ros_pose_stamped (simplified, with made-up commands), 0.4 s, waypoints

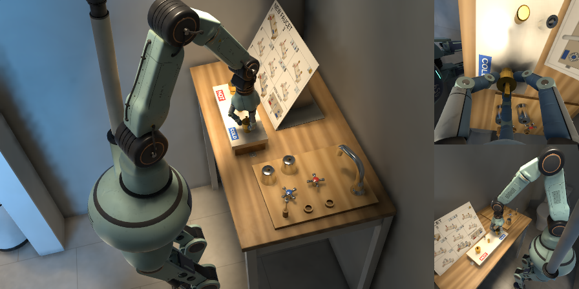R 338 133 103, -1 0 -100, 92 -38 0, 28, tips 0 -22 146, 19 11 146, -19 11 146. Base. Camera 14 -988 1323, 12 65 -75, 96 -28 -9
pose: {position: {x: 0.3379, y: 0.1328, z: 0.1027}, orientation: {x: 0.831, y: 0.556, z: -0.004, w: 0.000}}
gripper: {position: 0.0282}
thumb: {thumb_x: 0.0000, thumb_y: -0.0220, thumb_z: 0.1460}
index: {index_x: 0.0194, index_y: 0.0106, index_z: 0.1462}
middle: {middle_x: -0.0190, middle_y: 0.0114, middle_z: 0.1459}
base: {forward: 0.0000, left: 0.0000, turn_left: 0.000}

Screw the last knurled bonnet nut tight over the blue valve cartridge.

pose: {position: {x: 0.3388, y: 0.1328, z: 0.1028}, orientation: {x: 0.979, y: 0.205, z: -0.002, w: 0.000}}
gripper: {position: 0.0133}
thumb: {thumb_x: 0.0000, thumb_y: -0.0041, thumb_z: 0.1380}
index: {index_x: -0.0046, index_y: -0.0009, index_z: 0.1332}
middle: {middle_x: 0.0010, middle_y: -0.0023, middle_z: 0.1338}
base: {forward: -0.0001, left: 0.0000, turn_left: 0.000}
